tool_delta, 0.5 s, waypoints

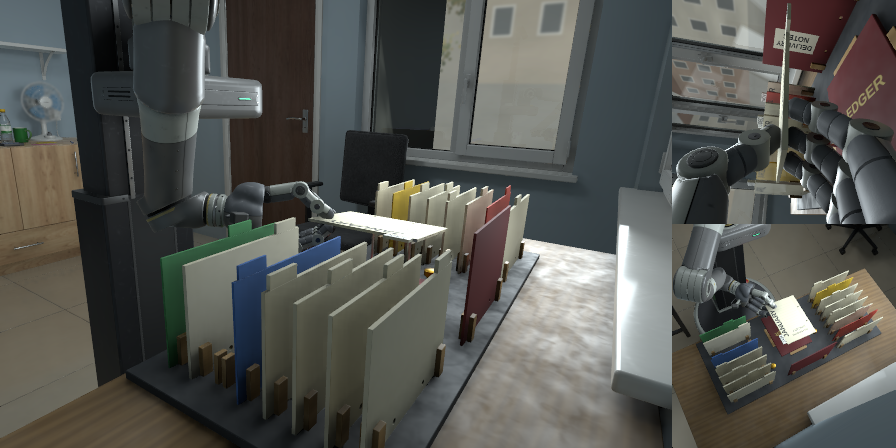R -17 205 762, 100 7 3, -6 99 -11, 0, tips 0 -13 175, 30 10 178, 0 9 178, -30 9 177. Base. Camera 342, 1 27 96, 100 -4 0

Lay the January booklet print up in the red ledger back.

R500512501497500497501t500525487i500486494m500486493r500488494
